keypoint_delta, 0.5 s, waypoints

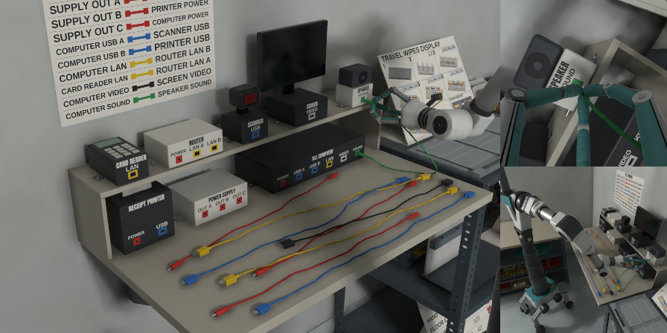R 363 584 1674, -47 12 88, 5 99 -10, 2, tips 0 -10 200, 6 3 200, -6 3 200. Base. Camera 1621, 0 42 91, 100 1 0

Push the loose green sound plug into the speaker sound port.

R521514517458477470456468475t500507498i496496498m505495498 B500500500
